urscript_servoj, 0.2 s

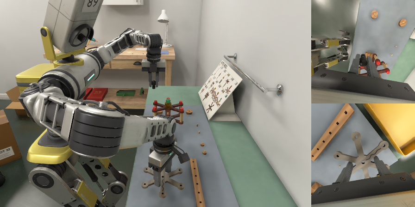R joints 104 45 -125 114 -91 63 -83, 390 -194 844, 0 0 -100, -51 -86 0, 62. L joints 118 60 -101 125 109 -94 -26, 340 222 1029, 0 1 -100, 100 0 0, 20. Torso joints 386. Base. Camera 383 -717 1386, -3 90 -44, 100 3 0
servoj([1.8211, 0.7800, -2.1894, 1.9909, -1.5838, 1.1015, -1.4504]) # right
rq_move(111) # right
servoj([2.0648, 1.0456, -1.7670, 2.1776, 1.9041, -1.6341, -0.4546]) # left
rq_move(208) # left
set_torso([0.386])
set_base([0.000, 0.000, 0.0000])

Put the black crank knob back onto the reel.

servoj([1.8224, 0.7818, -2.1888, 1.9916, -1.5819, 1.1019, -1.4523]) # right
rq_move(121) # right
servoj([2.0452, 0.8551, -1.7657, 2.0894, 1.9195, -1.5683, -0.3684]) # left
rq_move(255) # left
set_base([0.000, 0.000, 0.0003])
